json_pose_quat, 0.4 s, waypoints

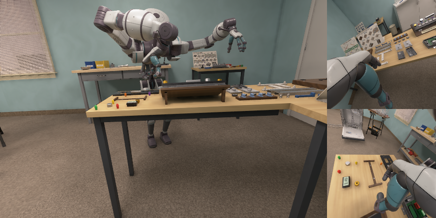R 777 -217 877, 19 -8 -98, -84 -53 -12, 30, tips 25 24 134, 23 96 143, 8 54 93. L 520 573 1019, 0 0 -100, -100 0 0, 119, tips 22 14 152, 30 -130 154, 6 -130 154. Base. Camera 1595 -401 969, -91 27 -31, 30 95 -5
{"right": {"position": [0.777, -0.217, 0.877], "rotation": [0.009, -0.869, 0.484, -0.103], "gripper": 0.030, "thumb": [0.025, 0.024, 0.134], "index": [0.023, 0.096, 0.143], "middle": [0.008, 0.054, 0.093]}, "left": {"position": [0.520, 0.573, 1.019], "rotation": [0.000, 0.707, -0.707, 0.000], "gripper": 0.119, "thumb": [0.022, 0.014, 0.152], "index": [0.030, -0.130, 0.154], "middle": [0.006, -0.130, 0.154]}, "base": [0.000, 0.000, 0.000]}

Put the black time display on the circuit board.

{"right": {"position": [0.830, -0.314, 0.861], "rotation": [-0.028, -0.948, 0.264, -0.174], "gripper": 0.025, "thumb": [0.024, 0.028, 0.134], "index": [0.024, 0.090, 0.140], "middle": [0.008, 0.053, 0.089]}, "left": {"position": [0.520, 0.572, 1.019]}}
